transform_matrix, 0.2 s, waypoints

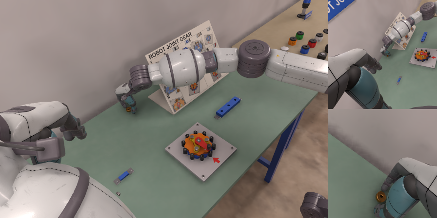R 1044 78 23, 0 -1 -100, 99 -17 0, 24, tips 21 27 153, 22 89 155, 9 54 93. L 669 560 479, 0 0 -100, -61 79 0, 119, tips 21 14 152, 30 -130 154, 6 -130 154. Base. Camera 380 644 820, 45 -56 -70, -83 -55 -9
right matrix: 0.170 0.985 0.003 1.044 0.985 -0.170 -0.010 0.078 -0.009 0.004 -1.000 0.023; gripper: 0.024; thumb: 0.021 0.027 0.153; index: 0.022 0.089 0.155; middle: 0.009 0.054 0.093
left matrix: -0.789 -0.614 0.001 0.669 -0.614 0.789 0.005 0.560 -0.004 0.003 -1.000 0.479; gripper: 0.119; thumb: 0.021 0.014 0.152; index: 0.030 -0.130 0.154; middle: 0.006 -0.130 0.154
base: 0.000 0.000 0.000

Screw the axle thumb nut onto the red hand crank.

right matrix: 0.170 0.985 0.003 1.044 0.985 -0.170 -0.010 0.077 -0.009 0.004 -1.000 0.023; gripper: 0.021; thumb: 0.021 0.031 0.153; index: 0.023 0.084 0.155; middle: 0.009 0.055 0.093
